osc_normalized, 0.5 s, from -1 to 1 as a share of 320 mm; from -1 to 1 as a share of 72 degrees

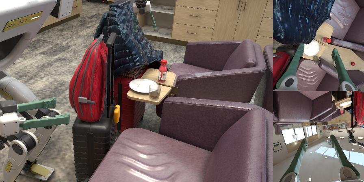R 558 -336 924, 55 82 -17, -83 56 -2, 86. L 524 618 920, 14 26 -96, 94 28 21, 104. Camera 958 -860 1361, -26 83 -49, 94 33 6

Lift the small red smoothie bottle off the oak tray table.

[0.079, 0.314, -0.086, 0.061, -0.417, 0.029, -0.39, 0.113, 0.062, -0.039, 0.082, 0.048, -0.385, -0.68]
